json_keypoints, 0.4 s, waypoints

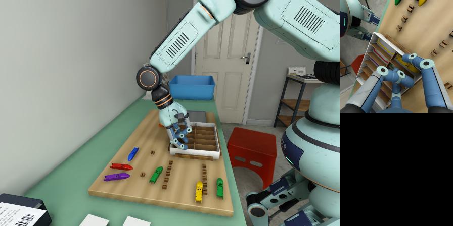R 430 113 873, -48 -2 -88, 87 6 -48, 34, tips 0 27 106, 21 11 148, -21 12 148. Base. Camera 378 592 1181, 21 -90 -39, -97 -22 -2
{"arm": {"points": [488.0, 115.0, 977.8, 406.3, 110.9, 885.9, 453.7, 114.3, 859.6], "thumb": [0.0, 27.3, 106.0], "index": [20.9, 11.1, 147.9], "middle": [-21.5, 11.6, 148.4]}, "base": [0.0, 0.0, 0.000]}

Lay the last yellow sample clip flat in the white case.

{"arm": {"points": [487.9, 116.1, 984.2, 405.9, 112.0, 892.5, 453.9, 115.4, 865.9], "thumb": [0.0, 27.1, 105.2], "index": [21.4, 12.0, 146.9], "middle": [-21.2, 12.2, 147.5]}, "base": [0.0, -0.1, 0.000]}
